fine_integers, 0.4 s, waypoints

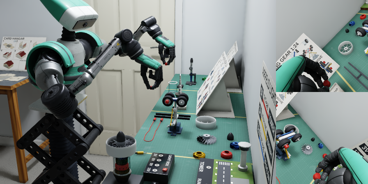R 480 -222 263, 0 1 -100, 97 25 0, 6, tips 15 35 125, 24 60 126, 6 51 124, -10 42 57, -22 42 52. L 484 213 268, 0 0 -100, -97 26 0, 6, tips 15 -36 124, 24 -62 126, 6 -53 124, -10 -42 60, -22 -41 54. Base. Camera 689 -1453 617, -20 94 -29, 98 20 -2
47966,-22155,26285,-19160,-24838,-121,574,1513,3479,12451,2401,5971,12589,567,5134,12419,-970,4248,5725,-2180,4157,5197,48381,21287,26831,-19133,24915,-75,646,1512,-3611,12442,2407,-6183,12567,614,-5330,12438,-963,-4155,6015,-2156,-4076,5407,0,0,0

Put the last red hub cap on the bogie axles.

47965,-21836,26357,-19177,-24860,-55,0,1763,4131,12304,2261,5276,12376,567,5033,12419,-975,4256,5709,-2150,4163,5191,48395,21640,26750,-19149,24930,-139,0,1650,-4021,12337,2273,-5817,12464,614,-5264,12441,-971,-4098,5964,-2089,-4061,5337,-760,-1688,-459
